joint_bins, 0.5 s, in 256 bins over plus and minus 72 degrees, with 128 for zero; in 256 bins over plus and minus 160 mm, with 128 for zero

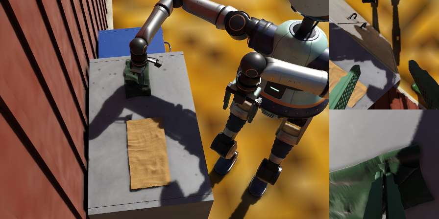R joints 52 94 -62 100 -89 80 -100, 335 -512 14, 0 0 -100, 96 29 0, 4. L joints 126 1 -97 69 126 -97 69, 408 -40 273, 0 0 -100, 0 100 0, 80. Torso joints 357. Camera 1048 127 1178, -46 -33 -82, -58 81 0

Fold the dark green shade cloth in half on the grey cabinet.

132 123 135 122 127 140 152 0 128 128 128 128 128 128 128 255 128
